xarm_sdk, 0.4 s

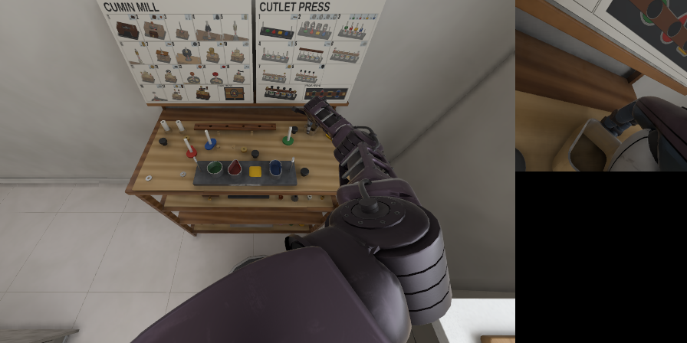R 518 -563 34, 0 0 -100, 40 -91 0, 55, tips 13 10 105, 20 81 107, 5 74 105, -8 34 53, -18 33 48. Base. Head -30 57. Camera 111 -38 609, 47 -27 -84, -50 -87 0
arm.set_servo_cartesian([518.1, -563.3, 34.3, 179.9, 0.2, 23.8])
arm.set_gripper_position(577)
arm.move_thumb(13.2, 9.8, 104.5)
arm.move_index(19.8, 80.7, 106.9)
arm.move_middle(5.2, 73.6, 105.3)
arm.move_ring(-8.3, 34.1, 52.8)
arm.move_little(-18.0, 32.7, 48.3)
base.move(0.0, 0.0, 0.0)
head.move(-29.8, 57.3)

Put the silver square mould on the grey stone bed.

arm.set_servo_cartesian([517.5, -560.7, 62.1, 180.3, -0.2, 24.3])
arm.set_gripper_position(401)
arm.move_thumb(13.4, 26.7, 102.4)
arm.move_index(19.8, 75.7, 107.9)
arm.move_middle(5.2, 58.2, 103.2)
arm.move_ring(-8.3, 34.0, 50.8)
arm.move_little(-17.4, 33.5, 45.2)
base.move(0.3, 0.1, 0.0)
